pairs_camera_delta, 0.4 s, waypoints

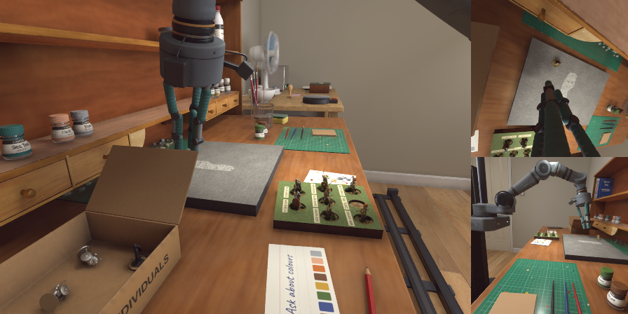R -91 -20 531, -13 82 56, -72 -47 51, 21. Base. Camera 245, -2 -95 -32

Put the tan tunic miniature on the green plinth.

position x=-50 y=-7 z=+26 rotation rx=+4.7 ry=-14.8 rz=-7.9 | base forward=+0 left=+0 turn_left=+0.0
